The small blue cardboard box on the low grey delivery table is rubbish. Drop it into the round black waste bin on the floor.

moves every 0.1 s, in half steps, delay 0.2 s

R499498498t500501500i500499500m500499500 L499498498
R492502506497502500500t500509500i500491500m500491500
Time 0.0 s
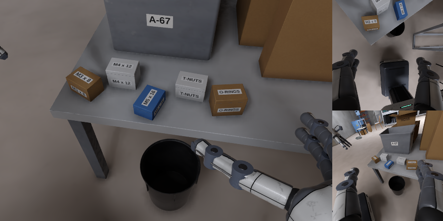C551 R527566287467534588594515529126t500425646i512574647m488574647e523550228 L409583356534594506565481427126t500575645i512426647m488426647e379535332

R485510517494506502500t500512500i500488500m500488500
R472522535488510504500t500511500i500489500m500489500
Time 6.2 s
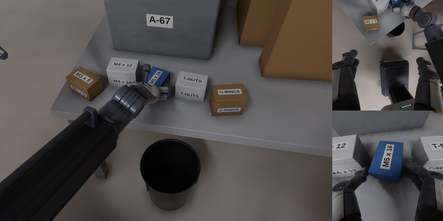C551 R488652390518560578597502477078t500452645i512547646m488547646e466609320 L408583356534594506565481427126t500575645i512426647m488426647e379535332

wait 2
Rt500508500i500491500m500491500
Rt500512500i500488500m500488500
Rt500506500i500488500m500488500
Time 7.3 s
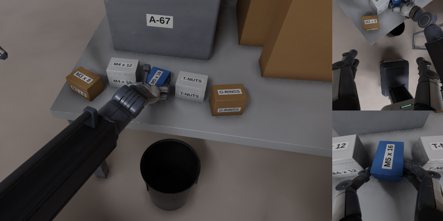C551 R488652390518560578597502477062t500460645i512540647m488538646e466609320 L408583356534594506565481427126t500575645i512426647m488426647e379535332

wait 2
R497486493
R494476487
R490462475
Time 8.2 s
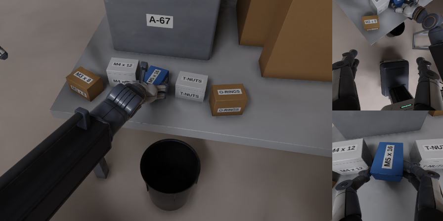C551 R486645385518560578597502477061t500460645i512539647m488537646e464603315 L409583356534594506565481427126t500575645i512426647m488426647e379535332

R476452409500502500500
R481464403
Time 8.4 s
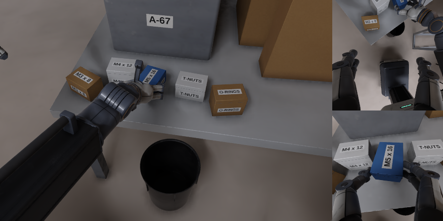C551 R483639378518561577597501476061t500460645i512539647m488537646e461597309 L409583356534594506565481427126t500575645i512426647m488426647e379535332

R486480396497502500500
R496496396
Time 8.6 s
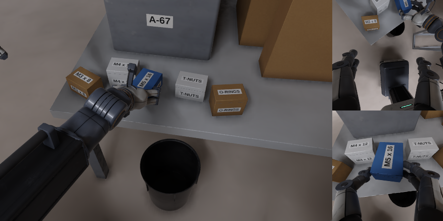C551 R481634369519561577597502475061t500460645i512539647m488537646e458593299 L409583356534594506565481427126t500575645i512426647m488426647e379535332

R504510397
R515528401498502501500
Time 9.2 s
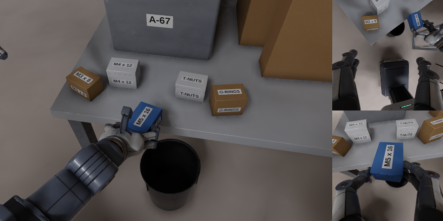C551 R482639334520562576596501473061t500460645i512539647m488537646e457597267 L408583356534594506565481427126t500575645i512426647m488426647e379535332

R539582450497502500500
R541586462
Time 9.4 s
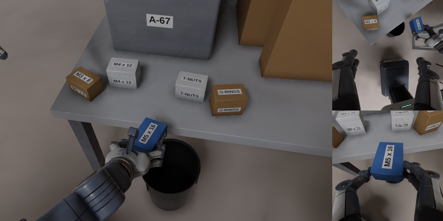C551 R485645329520563575596501473061t500460645i512539647m488537646e458599264 L408583356534594506565481427126t500575645i512426647m488426647e379535332

R541590475497502500500
R541592487497502500500
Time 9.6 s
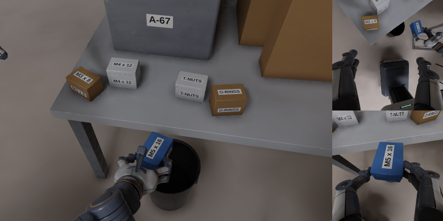C551 R491657322521564574596501472061t500460645i512539647m488537646e463610259 L409583356534594506565481427126t500575645i512426647m488426647e379535332

R540594499497502500500
R534594514498502501500
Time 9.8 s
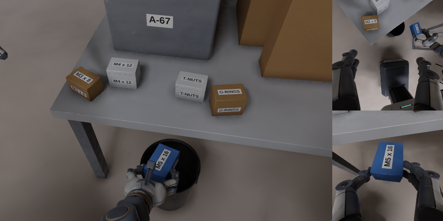C551 R494664320521564574596501472061t500460645i512539647m488537646e466614259 L409583356534594506565481427126t500575645i512426647m488426647e379535332

R530594525498504501500
R524590540497504500500
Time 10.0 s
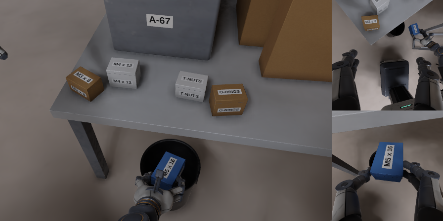C551 R499675320522565573596501471061t500460645i512539647m488537646e470623260 L409583356534594506565481427126t500575645i512426647m488426647e379535332

R516584551497502500500
R509578562497502500500
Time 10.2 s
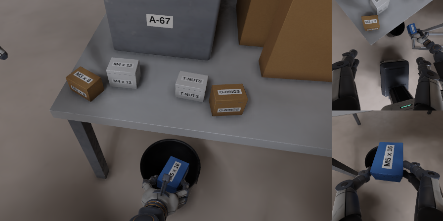C551 R502685323522565573595501470061t500460645i512539647m488537646e473632264 L409583356534594506565481427126t500575645i512426647m488426647e379535332

R502572570497502500500
R493564577497502500500
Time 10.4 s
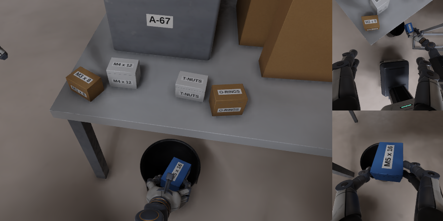C551 R505697330523566571595501469061t500460645i512539647m488537646e476644274 L409583356534594506565481427126t500575645i512426647m488426647e379535332

R487554583
R482542579500502500500
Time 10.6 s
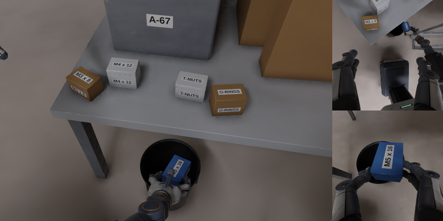C551 R505705338523567570595500468061t500460645i512539647m488537646e477651282 L409583356534594506565481427126t500575645i512426647m488426647e379535332

R481532569498502501500
R485518551
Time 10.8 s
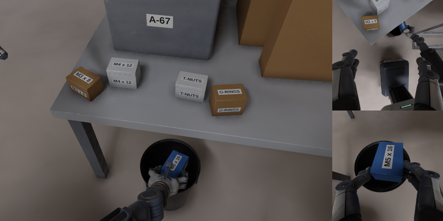C551 R504710345524567570595500468061t500460645i512539647m488537646e476654286 L409583356534594506565481427126t500575645i512426647m488426647e379535332

R491506530
R496500514
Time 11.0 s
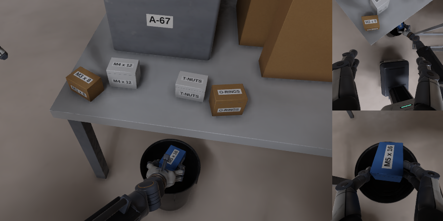C551 R501715354524568569594500467061t500460645i512539647m488537646e474659296 L409583356534594506565481427126t500575645i512426647m488426647e379535332

hold
hold
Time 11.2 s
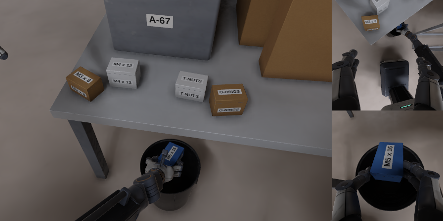C551 R500716357524568569594500467061t500460645i512539647m488537646e474659298 L409583356534594506565481427126t500575645i512426647m488426647e379535332

hold
R499500498 L499502498
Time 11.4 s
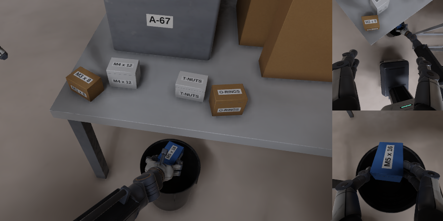C551 R500716357524568569594500467061t500460645i512539647m488537646e474659298 L409583356534594506565481427126t500575645i512426647m488426647e379535332

R499514498502502499500e497518500 L499514498e500518500
R499530498e497534500 L499532498e500534500
R500542500e498544501 L500542500e500546500
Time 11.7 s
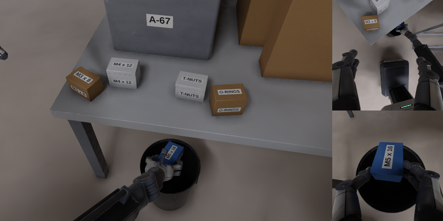C551 R500716357524568569594500467061t500460645i512539647m488537646e474660298 L408583356534594506565481427126t500575645i512426647m488426647e379536332

R500540500e501544502 L500542500e500546500
R500536500e500540500 L499538498e500540500
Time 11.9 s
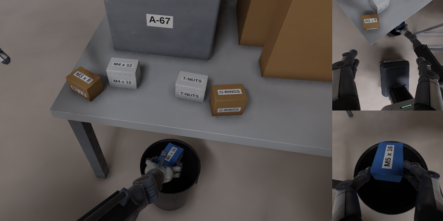C551 R500720357524568569594500466061t500460645i512539647m488537646e474664298 L408587356534594506565481427126t500575645i512426647m488426647e379540332

R499522498e500526500 L499524498e500526500
hold
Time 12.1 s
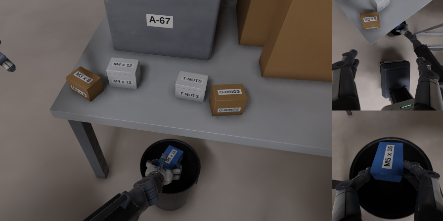C551 R500725357525568569594500466061t500460645i512539647m488537646e474669298 L409592356534594506565481427126t500575645i512426647m488426647e379544332

R500498500
hold
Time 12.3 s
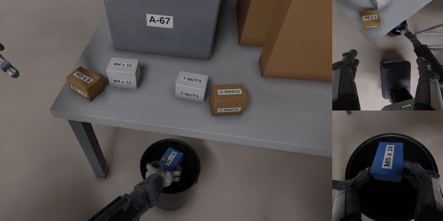C551 R500728357525568569594500466061t500460645i512539647m488537646e473672298 L408595356534594506565481427126t500575645i512426647m488426647e379548332

hold
hold
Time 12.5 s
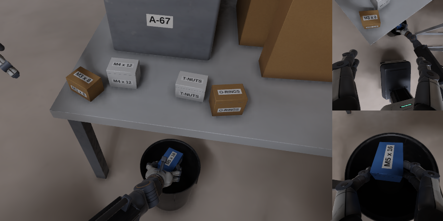C551 R500728357525568569594500466061t500460645i512539647m488537646e474672298 L408595356534594506565481427126t500575645i512426647m488426647e379548332

Rt500511498i500490498m500491499
R499492498t500502500i500498500m500499500
Rt500499500i500501500m500501500
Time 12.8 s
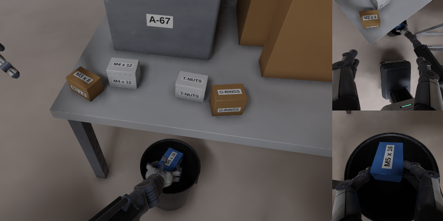C551 R500728357525568569594500466061t500460645i512539647m488537646e474672298 L408595356534594506565481427126t500575645i512426647m488426647e379548332

R500490500t500498500i500503500m500503500
R500492500t500497500i500504500m500503500
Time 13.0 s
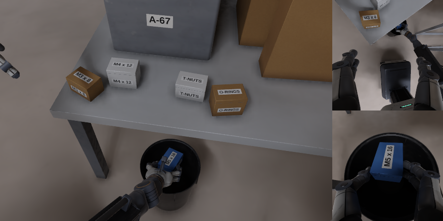C551 R500728357525568569594500466062t500459645i512540647m488538646e473672298 L408595356534594506565481427126t500575645i512426647m488426647e379548332

R499490498t500493500i500507500m500508500
R499484496t500486500i500514500m500515500
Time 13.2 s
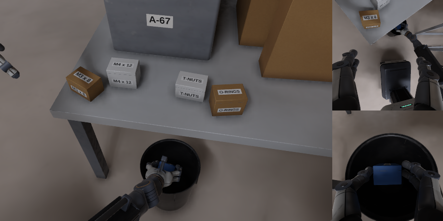C551 R500727357525568569594500466064t500459645i512540647m488539647e473671298 L408595356534594506565481427126t500575645i512426647m488426647e379548332

R498474491t500480500i500521499m500522500
R495458484t500475500i500523500m500525500
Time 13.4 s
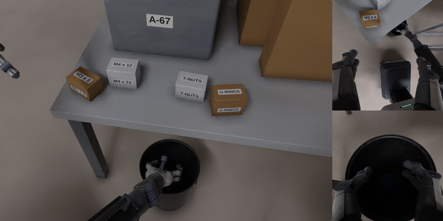C551 R500726357525568569594500466070t500456645i512543647m488542647e473671298 L408595356534594506565481427126t500575645i512426647m488426647e379548332

R491442479t500483501i500520499m500519500
R489428470m500512499
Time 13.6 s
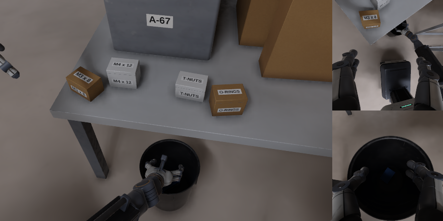C551 R500724356525568569594500466092t500445646i512554647m488554647e473668297 L408595356534594506565481427126t500575645i512426647m488426647e379548332

R487420462t500495500
R485418456t500496499m500501500
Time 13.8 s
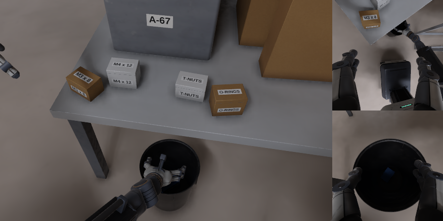C551 R499718354525568569594500466123t500430646i512570647m488570647e472663295 L408595356534594506565481427126t500575645i512426647m488426647e379548332

R484420454t500498499
R484428454
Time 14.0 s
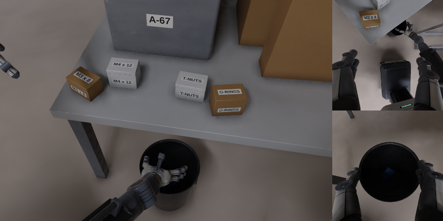C551 R497708349525568569594500466126t500426646i512574646m488574646e469651288 L408595356534594506565481427126t500575645i512426647m488426647e379548332

R486440460
R489458470
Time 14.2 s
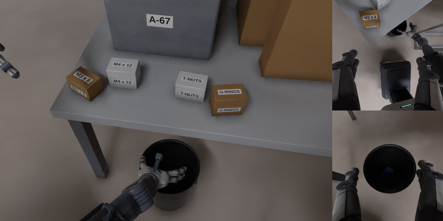C551 R496702345525568569594500466126t500425646i512574646m488574647e468648285 L408595356534594506565481427126t500575645i512426647m488426647e379548332

R493474482
R497488493
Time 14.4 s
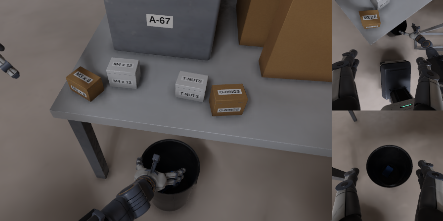C551 R494694340525568569594500466126t500425645i512574646m488574647e466640279 L408595356534594506565481427126t500575645i512426647m488426647e379548332

hold
hold
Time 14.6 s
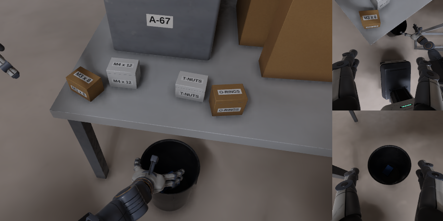C551 R494692339525568569594500466126t500425645i512574646m488574647e465639278 L408595356534594506565481427126t500575645i512426647m488426647e379548332

hold
hold
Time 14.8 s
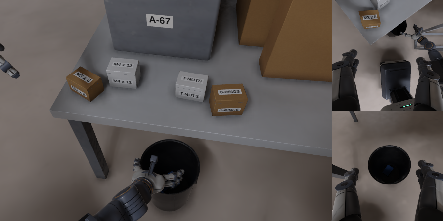C551 R493692338525568569594500466126t500425645i512574646m488574647e465639278 L408595356534594506565481427126t500575645i512426647m488426647e379548332

hold
hold
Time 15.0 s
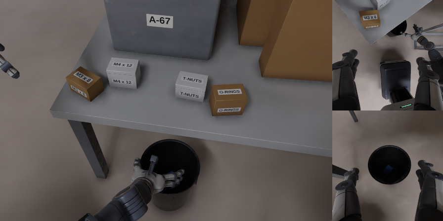C551 R493692338525568569594500466126t500425645i512574646m488574647e465639278 L408595356534594506565481427126t500575645i512426647m488426647e379548332

hold
hold
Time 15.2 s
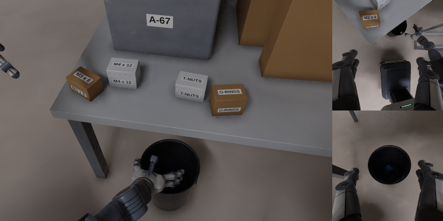C551 R493692338525568569594500466126t500425645i512574646m488574647e465639278 L408595356534594506565481427126t500575645i512426647m488426647e379548332

hold
hold
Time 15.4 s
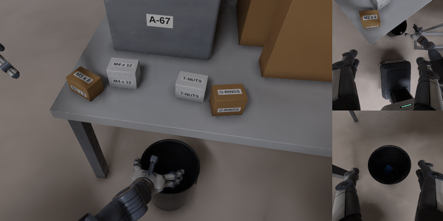C551 R493692338525568569594500466126t500425645i512574646m488574647e465639278 L408595356534594506565481427126t500575645i512426647m488426647e379548332

done
